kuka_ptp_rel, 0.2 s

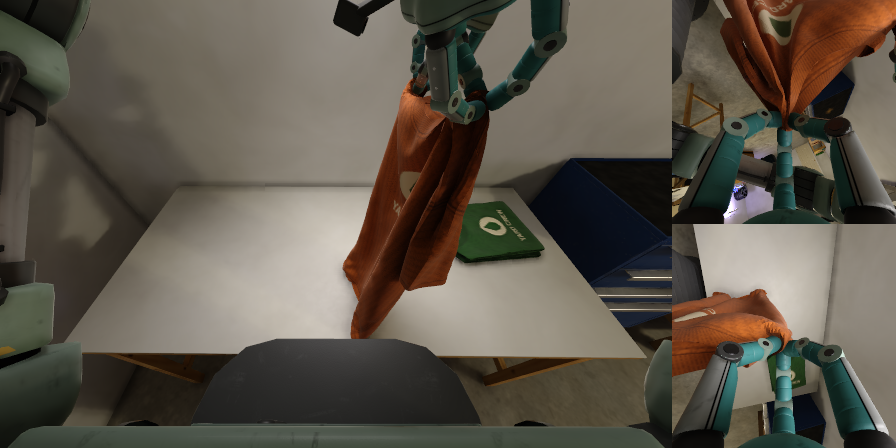R joints 129 32 -96 82 -99 110 -134, 533 -143 1415, 25 21 -94, 86 -49 12, 1, tips 0 -12 145, 3 4 142, -7 3 143. L joints 125 8 -68 97 -94 94 81, 343 -145 1456, 15 -53 -84, 99 15 8, 3, tips 0 11 144, 9 -2 143, -7 -3 143. Torso joints 509. Base. Head 0 48. Camera 106 -1 1542, 67 0 -75, 0 -100 0

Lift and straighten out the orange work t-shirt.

R: GRIP(10.8)
L: GRIP(10.3)
